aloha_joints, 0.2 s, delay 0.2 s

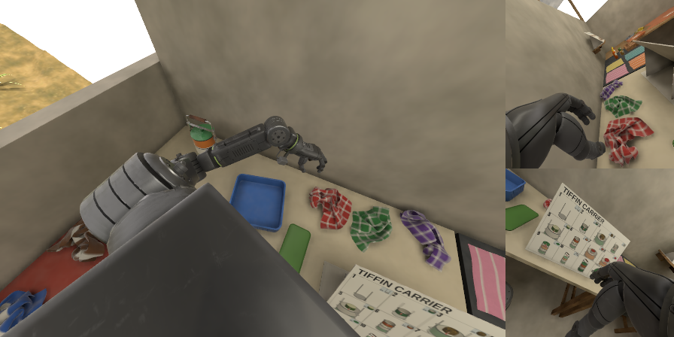R joints 28 118 -133 133 -88 -46 150, 59 -400 1029, 0 0 -100, 100 0 0, 81, tips 13 -10 103, 18 89 104, 3 90 105, -11 90 102, -24 88 86. L joints 16 40 -20 116 63 -63 -12, 480 142 1104, 10 -24 -96, -67 70 -24, 36, tips 12 -15 105, 20 -64 106, 5 -64 105, -8 -34 56, -18 -33 50. Torso joints 925. Base. Head 45 55. Camera 102 50 1585, 40 41 -82, 71 -71 0
[0.282, 0.692, -0.346, 2.025, 1.093, -1.097, -0.218, 0.45, 0.012, -0.015, 0.105, 0.020, -0.064, 0.106, 0.005, -0.064, 0.105, -0.008, -0.034, 0.056, -0.018, -0.033, 0.050, 0.483, 2.051, -2.329, 2.326, -1.532, -0.802, 2.612, 1.00, 0.013, -0.010, 0.103, 0.018, 0.089, 0.104, 0.003, 0.090, 0.105, -0.011, 0.090, 0.102, -0.024, 0.088, 0.086, 0.925, 0.000, 0.000, 0.000, 0.786, 0.962]

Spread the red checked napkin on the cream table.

[0.358, 0.781, -0.717, 2.160, 0.768, -1.133, 0.143, 0.45, 0.013, -0.015, 0.104, 0.021, -0.064, 0.106, 0.005, -0.063, 0.105, -0.008, -0.034, 0.056, -0.018, -0.033, 0.050, 0.484, 2.050, -2.330, 2.325, -1.531, -0.803, 2.611, 1.00, 0.013, -0.010, 0.103, 0.018, 0.089, 0.104, 0.003, 0.090, 0.105, -0.011, 0.090, 0.102, -0.024, 0.088, 0.086, 0.926, 0.000, 0.000, 0.000, 0.784, 0.961]
